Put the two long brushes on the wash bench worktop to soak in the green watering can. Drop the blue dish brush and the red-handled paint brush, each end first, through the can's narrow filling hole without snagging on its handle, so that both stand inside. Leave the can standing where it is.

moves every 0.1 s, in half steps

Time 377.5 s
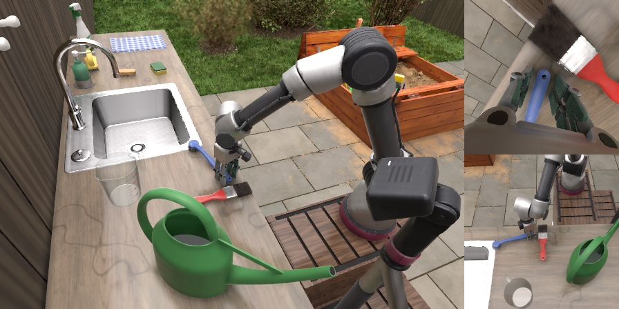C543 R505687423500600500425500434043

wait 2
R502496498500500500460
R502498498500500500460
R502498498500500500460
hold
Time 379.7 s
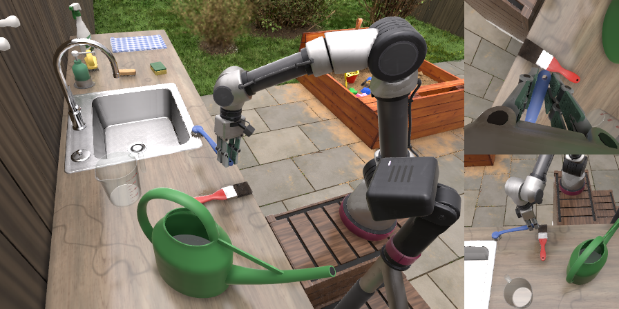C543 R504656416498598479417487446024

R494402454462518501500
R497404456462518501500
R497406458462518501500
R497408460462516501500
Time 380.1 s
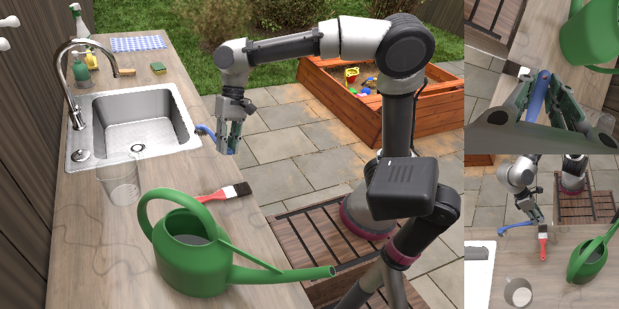C543 R503638407494589455411475462024

R497414460462516499500
R497418460462516499500
R495422462462516499500
R493424463462516499500
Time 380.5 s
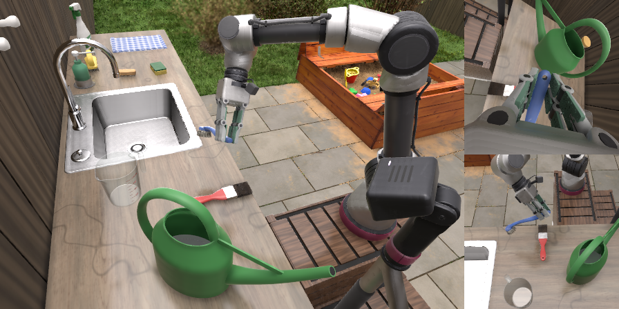C543 R502621399488575435407468480024

R493428463462516499500
R493430463460516499500
R494432465460516499500
R492434465461514497500
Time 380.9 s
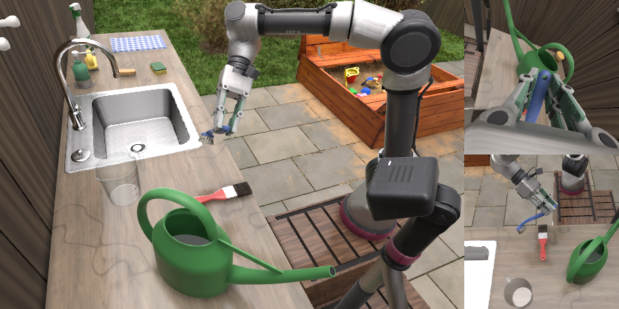C543 R500607392481555419406467500024

R492438465461514497500
R490440467459514497500
R490442469459514497500
R490444469461514497500
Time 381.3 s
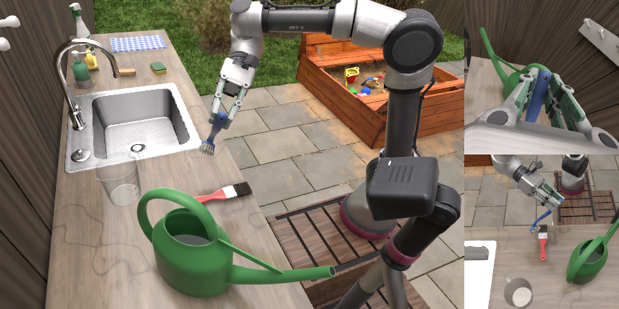C543 R498596386474532409406472517024

R490446467461514497500
R490448467461512497500
R490450467461512495500
R490456467461512495500
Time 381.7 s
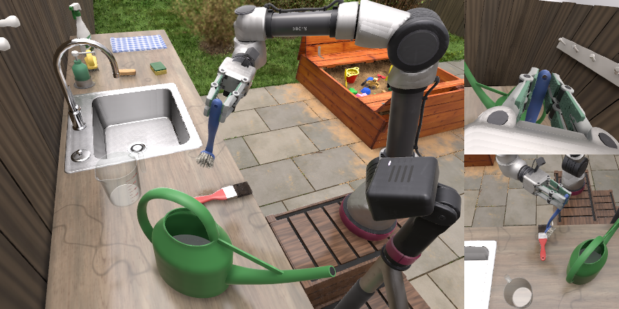C543 R496585379466508406407482532024

R487462463461514495500
R485472462461512495500
R486484455463510494500
R486498455465510494500
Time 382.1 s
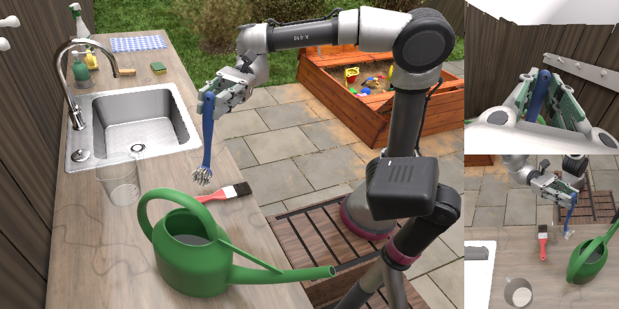C543 R492580371458485411410496543024

R487506461473508495500
R492510471481506496500
R496506484490502497500
R501502492
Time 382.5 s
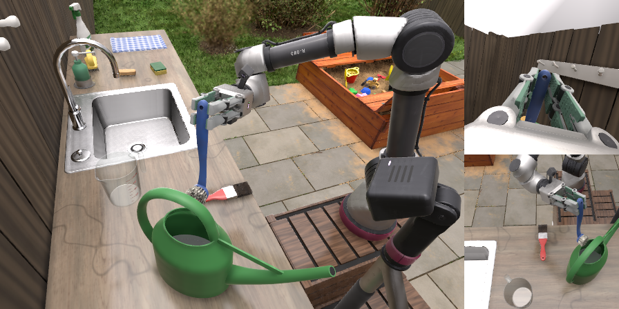C543 R490582365453473416412506547024

hold
R504498498
hold
hold
R498506486498500502500
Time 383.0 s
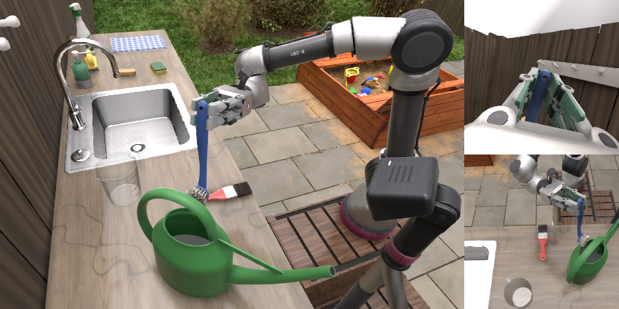C543 R490582365454473416412506547024

R493518473497498504500
R489532463497498504500
R489540461498496504500
R494548465498494504500
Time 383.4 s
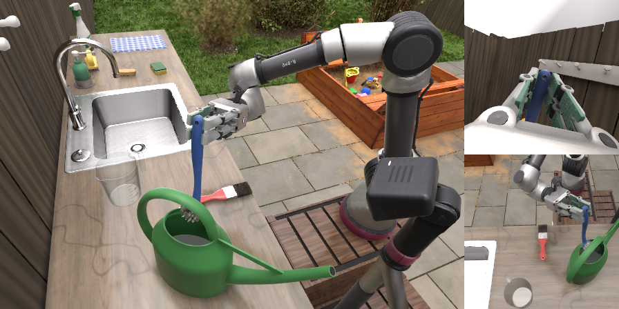C543 R488588359456470416411504545024

R496554468500494504500
R499556476502494504500
R501558478504494503500
R504558481504492503500
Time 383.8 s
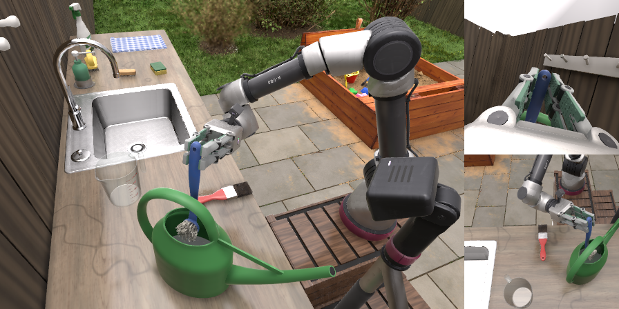C543 R487600354460470414409501542024

R506558483506492503500
R508558485508492503500
R508558483508492501500
R508554483508492501500
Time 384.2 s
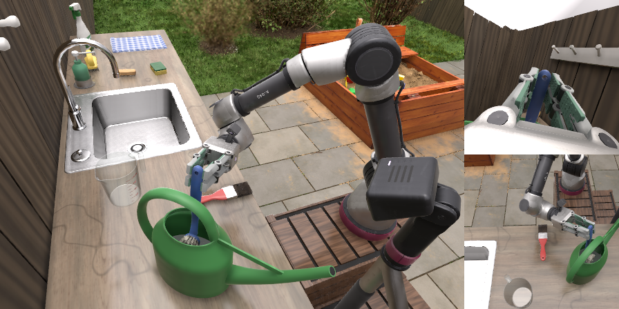C543 R488612351465473410407498537024

R510550483508492503500
R510546485508492503500
R510546487508492501500
R510544487508492501500
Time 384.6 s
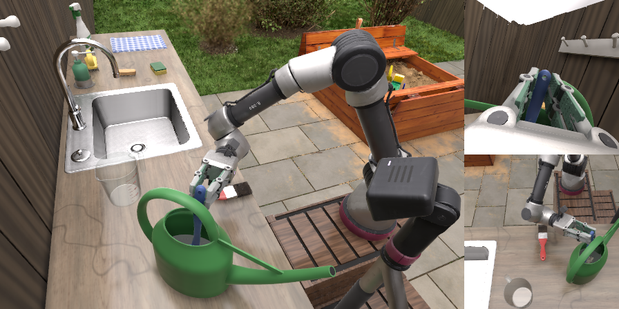C543 R490623348471478407405495531024

R511540489508494501500
R511534489508494503500
R509526491506496501500
R507514493504496502500
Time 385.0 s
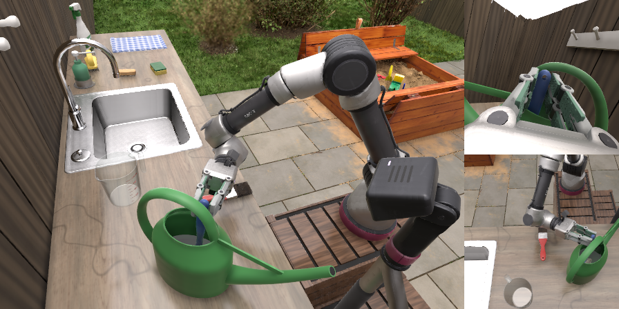C543 R491631346475482405404492527024

hold
hold
hold
R502498500500500500521
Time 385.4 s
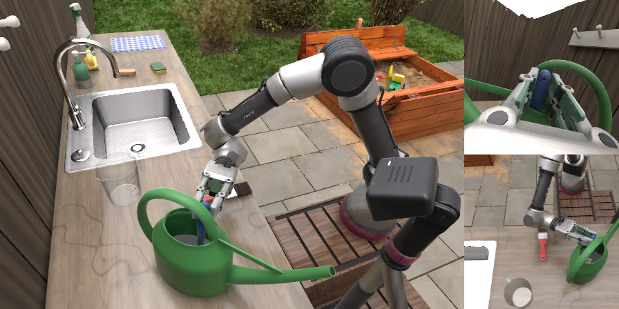C543 R492632346476483404404492526024

hold
hold
R504496498
hold
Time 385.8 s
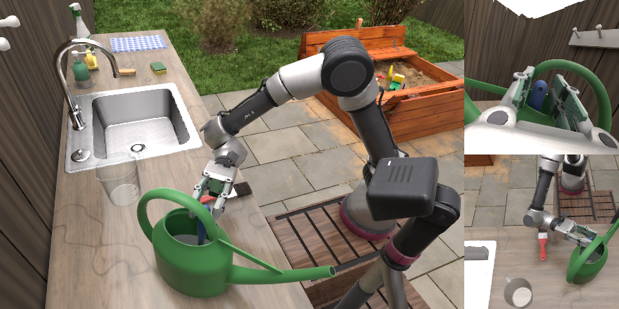C543 R491632346476483404404492526044

hold
hold
hold
hold
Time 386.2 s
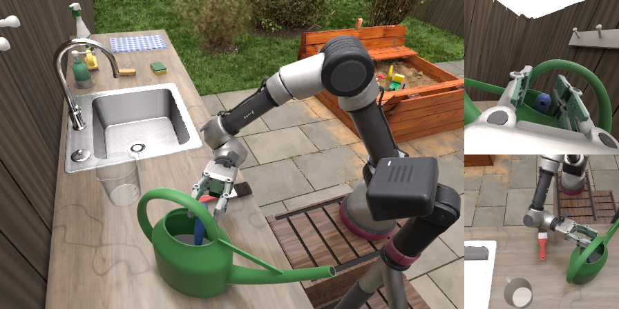C543 R492632346476483404404492526045

hold
hold
R504488520
R505478540
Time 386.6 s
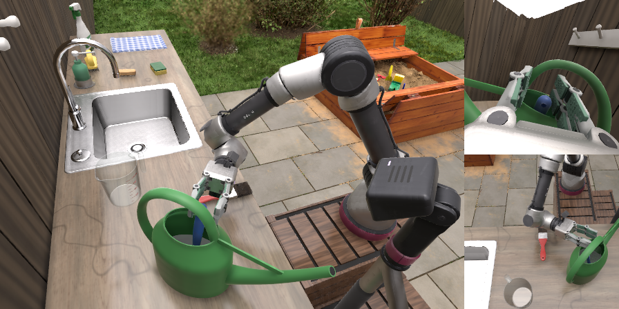C543 R492631347476483404404492526045

R506478552507496505500
R508484547511492511500
R507494537516486516500
R507506527521482522500
